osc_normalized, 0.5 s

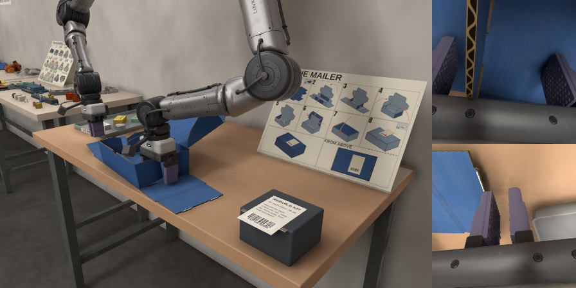R 155 -293 42, 1 14 -99, -8 -99 -14, 14. L 171 96 19, 1 2 -100, 0 -100 -2, 94. Base. Camera 659 810 409, -66 -67 -34, -71 70 0

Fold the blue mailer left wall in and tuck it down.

[-0.025, 0.132, 0.012, 0.432, -0.035, -0.005, 0.38, 0.000, 0.000, 0.000, 0.000, 0.000, 0.000, -0.99, 0.000, 0.000, 0.000]
